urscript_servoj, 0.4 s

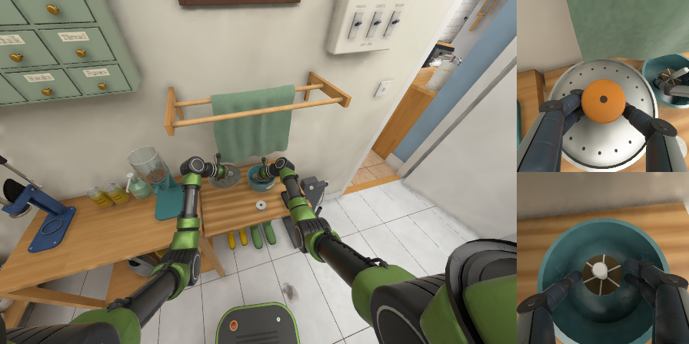R joints -3 34 58 47 -70 61, 784 -99 60, 58 10 -81, 18 -98 0, 60, tips 0 -39 145, 12 38 147, -12 38 147. L joints -3 26 88 44 -85 74, 729 106 160, 60 -10 -79, -20 -98 -3, 23, tips 0 22 144, 12 -15 146, -12 -19 146. Torso joints 618. Camera 115 -8 823, 67 -7 -74, -10 -99 0
servoj([-0.0518, 0.5973, 1.0038, 0.8285, -1.2169, 1.0645]) # right
rq_move(134) # right
set_thumb([0.000, -0.039, 0.145]) # right
set_index([0.012, 0.038, 0.147]) # right
set_middle([-0.012, 0.038, 0.147]) # right
servoj([-0.0443, 0.4494, 1.5351, 0.7633, -1.4907, 1.2884]) # left
rq_move(209) # left
set_thumb([0.000, 0.022, 0.144]) # left
set_index([0.012, -0.015, 0.146]) # left
set_middle([-0.012, -0.019, 0.146]) # left
set_torso([0.618])

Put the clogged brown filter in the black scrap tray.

servoj([-0.0518, 0.5965, 1.0052, 0.8283, -1.2175, 1.0650]) # right
rq_move(167) # right
set_thumb([0.000, -0.030, 0.145]) # right
set_index([0.012, 0.029, 0.147]) # right
set_middle([-0.012, 0.029, 0.147]) # right
servoj([-0.0443, 0.4491, 1.5373, 0.7632, -1.4917, 1.2894]) # left
rq_move(239) # left
set_thumb([0.000, -0.005, 0.131]) # left
set_index([0.012, 0.008, 0.135]) # left
set_middle([-0.012, 0.008, 0.132]) # left
